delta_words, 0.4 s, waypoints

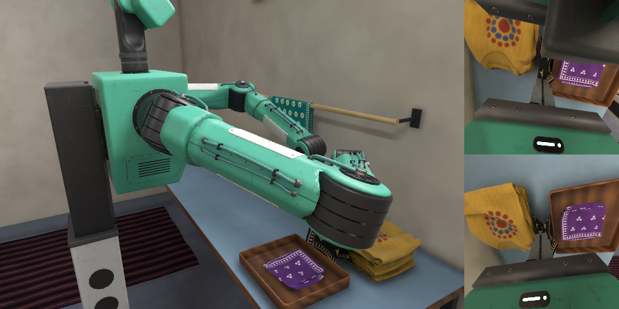R 304 480 780, 6 98 17, -88 13 -45, 2. L 263 479 866, 18 98 -4, -88 14 -45, 2. Base. Camera 637, -1 31 95, 100 3 0

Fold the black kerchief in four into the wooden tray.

R left 1 up 1 away 1 close 2 L away 1 close 2 B500500500
